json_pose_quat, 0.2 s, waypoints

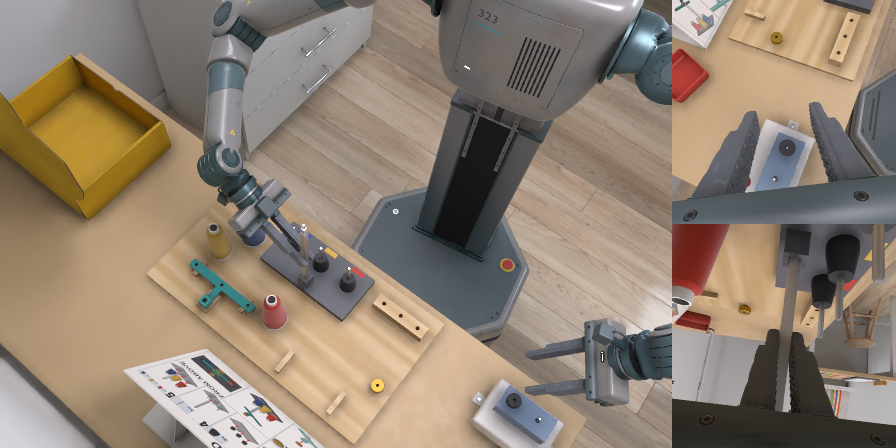R 482 -214 150, 14 81 -57, -99 17 0, 11. L 520 276 261, 19 -54 -82, -94 -34 1, 52. Camera 969 92 1403, -42 -20 -89, -48 88 2
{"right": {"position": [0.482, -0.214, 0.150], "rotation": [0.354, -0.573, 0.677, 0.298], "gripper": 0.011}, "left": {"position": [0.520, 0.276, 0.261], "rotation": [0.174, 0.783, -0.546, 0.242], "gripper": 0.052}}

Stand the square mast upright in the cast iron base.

{"right": {"position": [0.482, -0.215, 0.143], "gripper": 0.000}}
